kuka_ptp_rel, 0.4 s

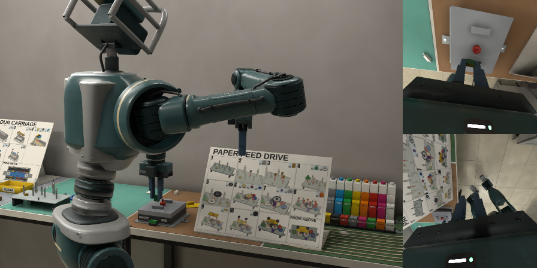R joints 104 41 -90 117 104 -93 -69, 377 -129 1115, -2 0 -100, -56 -83 1, 19. L joints 71 70 -103 134 62 -72 103, 286 256 892, 1 -1 -100, 57 -82 1, 19. Torso joints 468. Base. Camera -477 -1322 1408, 51 85 -17, 86 -51 1

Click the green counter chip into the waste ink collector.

R: PTP_REL {A1 0.03, A2 -0.03, A3 0.01, A4 0.04, A5 0.02, A6 -0.01, A7 0.07}
L: PTP_REL {A1 -5.93, A2 -9.51, A3 -4.51, A4 1.68, A5 -11.17, A6 -0.72, A7 17.57}
L: GRIP(0.5)
